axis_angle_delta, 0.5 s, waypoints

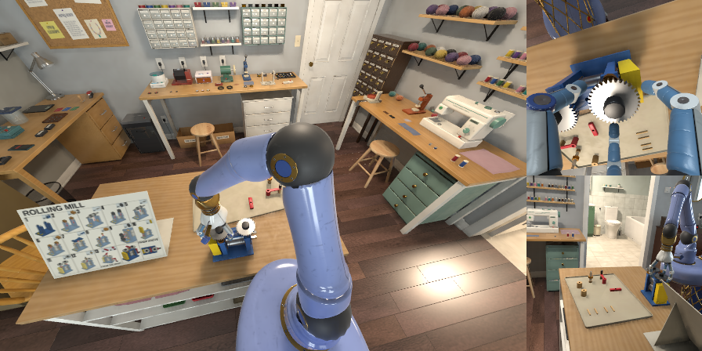R 361 246 159, 0 0 -100, 69 72 0, 88, tips 0 -52 147, 45 26 147, -45 26 147. Base. Camera 20 137 785, 69 -12 -72, -17 -98 0

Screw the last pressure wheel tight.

position: 0.0 0.0 0.0; rotation: 0.42 -0.85 -0.32 0.1; gripper: 6.5; thumb: 0.0 1.3 0.0; index: -1.1 -0.7 0.0; middle: 1.1 -0.7 0.0
base: 0.0 0.0 0.0
